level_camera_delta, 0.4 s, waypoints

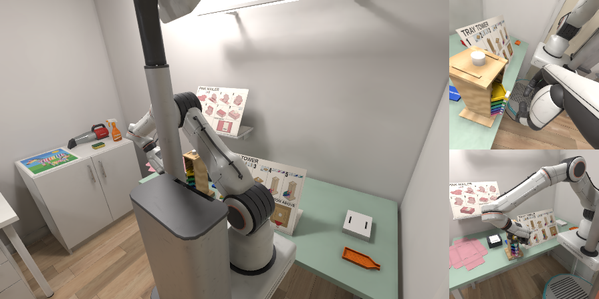R -257 565 893, 18 97 18, 75 -1 -67, 6, tips 25 47 154, 25 86 157, 9 62 105, -14 57 93, -30 56 85. Base. Camera 1561, -2 42 91, 100 5 0

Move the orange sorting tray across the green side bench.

R541442470499499500494t500502499i501496498m500500500r500500499l500500499 B500500500
